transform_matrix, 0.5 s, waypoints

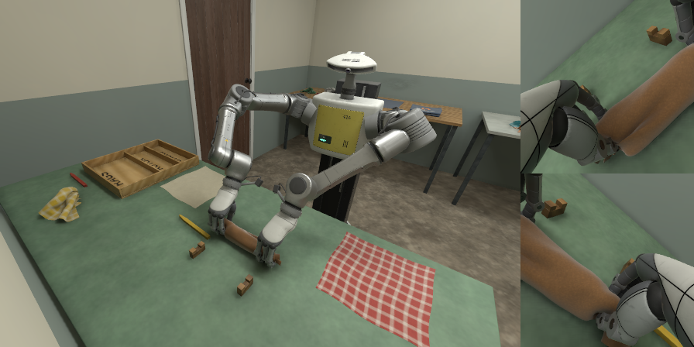R 798 -119 838, 0 0 -100, 100 7 0, 3, tips 18 45 132, 23 64 135, 6 63 135, -11 61 132. L 802 67 839, -1 0 -100, -99 13 1, 6, tips 18 -46 134, 23 -78 134, 1 -59 138, -13 -68 132. Base. Camera 1235 318 1410, -72 -49 -50, -58 82 3
right matrix: -0.071 0.997 0.000 0.798 0.997 0.071 -0.004 -0.119 -0.004 0.000 -1.000 0.838; gripper: 0.003; thumb: 0.018 0.045 0.132; index: 0.023 0.064 0.135; middle: 0.006 0.063 0.135; ring: -0.011 0.061 0.132
left matrix: -0.133 -0.991 -0.006 0.802 -0.991 0.133 -0.001 0.067 0.002 0.006 -1.000 0.839; gripper: 0.006; thumb: 0.018 -0.046 0.134; index: 0.023 -0.078 0.134; middle: 0.001 -0.059 0.138; ring: -0.013 -0.068 0.132
base: 0.000 0.000 0.000

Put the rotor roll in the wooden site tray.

right matrix: -0.077 0.997 0.003 0.797 0.997 0.077 -0.003 -0.117 -0.003 0.003 -1.000 0.855; gripper: 0.000; thumb: 0.020 0.068 0.122; index: 0.023 0.048 0.128; middle: 0.006 0.056 0.131; ring: -0.011 0.059 0.132
left matrix: -0.128 -0.992 -0.002 0.802 -0.992 0.128 -0.002 0.066 0.002 0.001 -1.000 0.856; gripper: 0.000; thumb: 0.022 -0.076 0.119; index: 0.023 -0.073 0.133; middle: 0.005 -0.042 0.130; ring: -0.012 -0.065 0.131
